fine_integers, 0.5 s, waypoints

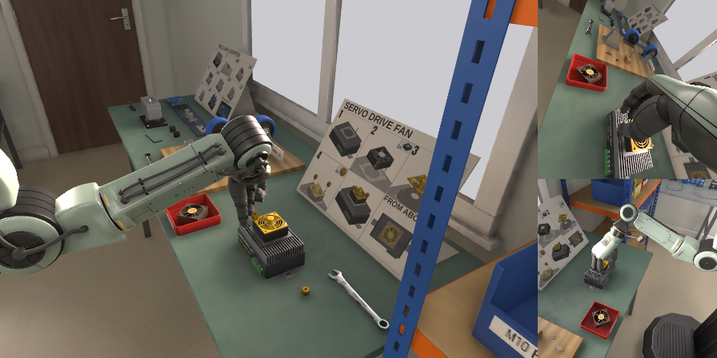R 582 -9 110, 0 0 -100, 66 75 0, 20, tips 20 36 149, 31 75 150, 8 75 150, -13 48 80. Camera 186 -560 592, 56 66 -50, 76 -65 0
58249,-905,11008,11074,29351,-20,2003,1959,3611,14906,3062,7547,14968,801,7501,14978,-1327,4829,7960

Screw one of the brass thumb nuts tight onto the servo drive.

60412,-2292,10976,9915,29781,-24,1905,1956,3673,14881,3078,7533,15018,790,7446,14929,-1326,4849,7933
